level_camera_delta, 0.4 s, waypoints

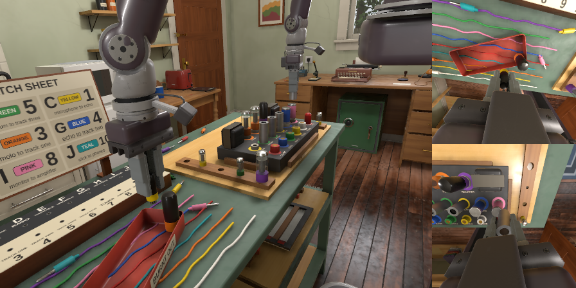R 281 189 1031, 0 100 0, 40 0 92, 28. L -129 227 415, 0 100 1, 57 -1 82, 20. Base. Camera 372, -2 36 93, 100 6 0

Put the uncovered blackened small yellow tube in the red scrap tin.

R500500500500500500490 L497500495499500501481 B500500500
